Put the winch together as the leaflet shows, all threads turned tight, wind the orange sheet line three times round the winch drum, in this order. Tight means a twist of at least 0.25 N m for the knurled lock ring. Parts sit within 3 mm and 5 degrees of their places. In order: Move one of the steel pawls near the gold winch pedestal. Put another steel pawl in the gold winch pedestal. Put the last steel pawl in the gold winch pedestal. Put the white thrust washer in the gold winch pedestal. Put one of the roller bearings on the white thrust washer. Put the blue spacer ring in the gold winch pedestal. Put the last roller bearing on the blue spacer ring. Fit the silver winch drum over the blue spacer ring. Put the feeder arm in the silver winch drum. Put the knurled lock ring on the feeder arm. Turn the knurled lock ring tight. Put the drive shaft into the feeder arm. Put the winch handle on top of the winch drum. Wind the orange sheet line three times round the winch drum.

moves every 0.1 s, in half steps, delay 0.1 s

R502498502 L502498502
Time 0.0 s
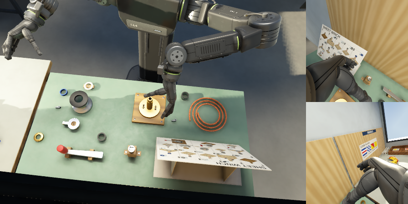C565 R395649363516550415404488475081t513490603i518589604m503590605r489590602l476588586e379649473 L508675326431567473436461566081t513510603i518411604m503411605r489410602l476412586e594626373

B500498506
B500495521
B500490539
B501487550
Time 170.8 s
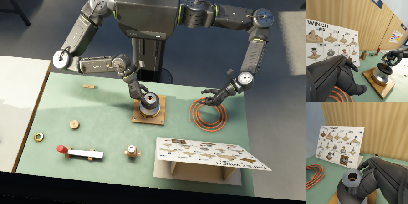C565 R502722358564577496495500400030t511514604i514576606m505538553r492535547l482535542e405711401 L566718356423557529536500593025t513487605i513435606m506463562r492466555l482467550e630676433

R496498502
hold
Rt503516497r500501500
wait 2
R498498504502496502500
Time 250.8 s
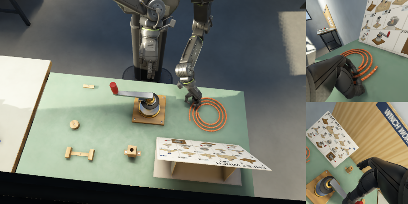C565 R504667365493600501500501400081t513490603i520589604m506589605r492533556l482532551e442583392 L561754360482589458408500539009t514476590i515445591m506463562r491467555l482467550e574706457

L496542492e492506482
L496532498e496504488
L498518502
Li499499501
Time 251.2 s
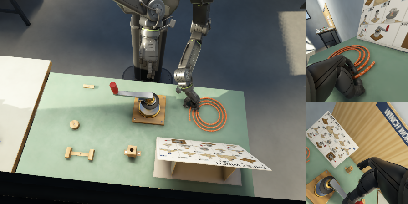C565 R504667365493600501500501400081t513490603i520589604m506589605r492533556l482532551e442583392 L560760358483589458408501539009t514476590i515446590m506463562r491467555l482467550e573706455

Li499499502r501500500
hold
hold
Li498498503
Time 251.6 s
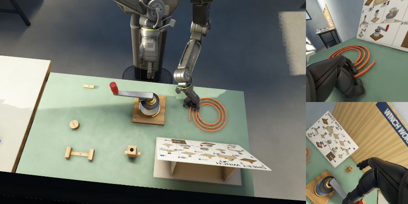C565 R504667365493600501500501400081t513490603i520589604m506589605r492533556l482532551e442584392 L560760358483589458408501539009t514476590i515446590m506463562r492467555l482467550e573706455

Rt500505501i500495501m500494500 Lt500495500i499503502
Rt500511501i500489501m500489500 Li500503501
Rt500511501i500488501m500488500 Li500504501
Rt500512500i500488500m500488500 Li500499500
Rt500511500i500489500m500488500 Lt500499500
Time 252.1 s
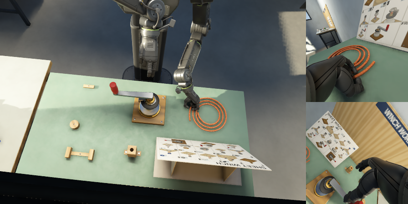C565 R504667365493600501500501400065t513500605i520578606m506578605r492533556l482532551e442584392 L560760358483589458408501539004t514472590i515447591m506463562r492467555l483467550e573706455

Rt500512500i500489500m500488500 Lt500499500
Rt500513500i500489500m500488500 Lt500498500
Rt500511500i500488500m500488500 Lt500497500i499498501
Rt500509500i500494500m500495500 Lt500497500
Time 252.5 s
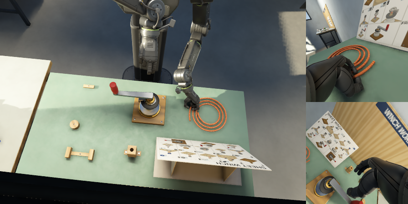C565 R504667365493600501500501400036t513515605i520564606m506563605r492533556l482532551e442584392 L560760358483589458408501539003t514470590i515446590m506463562r492467555l483467550e573706455

Rt500503500i500495500m500496500 Lt500497500
Ri500499500m500499500
Rt500503499i500496499m500496499r500501499l500501499 Lt500498500
Rt500502500i500499500m500499500 Lt500498500
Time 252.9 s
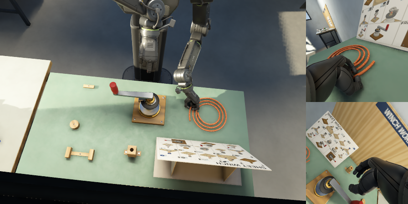C565 R504667365493600501500501400023t513521604i520557605m506557605r492534556l482533550e442584392 L560760358483589458408501539000t515467590i515446590m506463562r492466556l483467550e573706455

Lt500498500
Lt500497500
hold
Lt500497500
Lt500497500
Lt500497500
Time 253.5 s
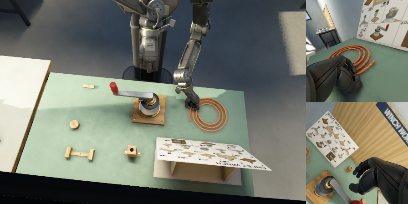C565 R504667365493600501500501400023t513522605i520557606m506557605r492534555l482533550e442584392 L560760358483589458408501539000t515463591i515446590m506463562r492466556l483467550e573706455

Lt500498500
Lt501498498i500502500r500500499l500500499
Lt501498498m500500497r500500497l500500498
hold
Ll500500498
Lm500500497r500500498l500500498
Lr500500498
Lm500500497l500500498
Lr500499498l500499498
hold
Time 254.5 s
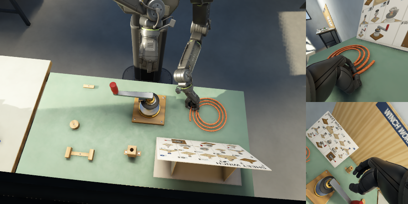C565 R504667365493600501500501400023t513522605i520557606m506557605r492534555l482533550e442584392 L560761358483589458408501539000t515462590i515446590m506463556r492466550l482466546e573706455

hold
Lr499499499
hold
L500500502
L500490502
L500470502
L498446502
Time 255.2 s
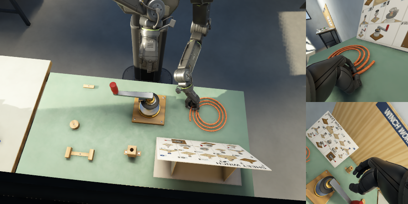C565 R504667365493600501500501400023t513522605i520557606m506557605r492534555l482533550e442584392 L560759358483589458408500539000t515462590i515446590m506463556r491465549l482466545e573706455

R502504498502502496500 L498426500496506502500i500502500
R508512490506502490500 L496420496490516504500e540486509
R518524476514504480500 L494426492486528508500
R525536464519506472500 L492438486482534510500
